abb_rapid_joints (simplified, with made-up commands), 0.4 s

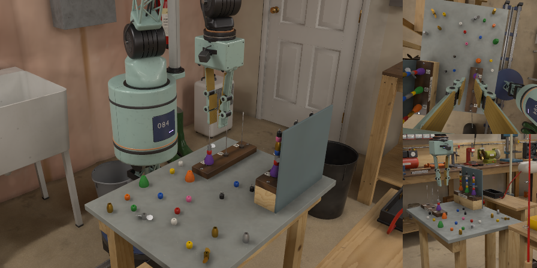R joints 18 22 123 0 35 72, 594 -189 200, 0 0 -100, -100 0 0, 29. Torso joints 147. Camera 1332 -1043 682, -62 66 -43, 73 69 1
MoveAbsJ [18.5,22.4,122.8,-0.2,34.8,71.6], v10, fine, tool0;
g_MoveTo 29.5;
Set_torso [146.8];

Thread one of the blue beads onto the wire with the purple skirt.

MoveAbsJ [17.4,31.0,118.9,-0.1,29.9,72.6], v300, fine, tool0;
